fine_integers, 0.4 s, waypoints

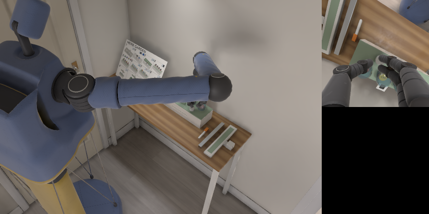R 684 -541 158, 1 1 -100, -16 99 0, 12, tips 0 -17 175, 15 18 177, -15 18 177. Base. Camera -536 -935 1441, 61 32 -72, 47 -88 0
68371,-54062,15774,-2443,31246,71,1231,0,-1715,17485,1517,1757,17685,-1517,1776,17670,0,0,0

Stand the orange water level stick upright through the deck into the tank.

66066,-60078,17524,-9289,29916,51,4484,0,-3431,17660,1517,3344,17790,-1517,3271,17803,0,-4,2
